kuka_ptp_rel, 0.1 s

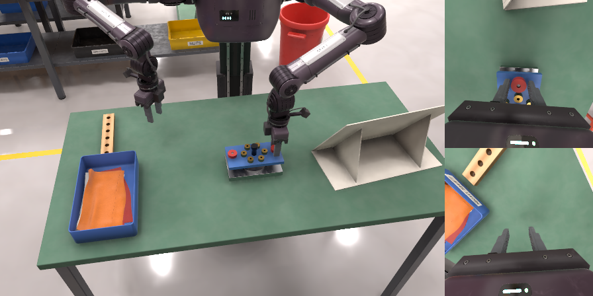R joints 104 80 -119 132 -77 -8 79, 322 -306 1020, 0 1 -100, -87 49 1, 42. L joints 90 29 -115 100 -65 -4 75, 435 110 949, -1 0 -100, 100 7 -1, 39. Torso joints 862. Base. Camera 1329 -88 1872, -70 1 -72, 3 100 -1

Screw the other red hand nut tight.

R: PTP_REL {A1 -0.23, A2 -0.06, A3 -0.17, A4 -0.16, A5 0.32, A6 -0.23, A7 -0.15}
L: PTP_REL {A1 -0.85, A2 0.08, A3 0.89, A4 -0.34, A5 -0.58, A6 -0.37, A7 8.82}
SET_torso({t1 1.7})
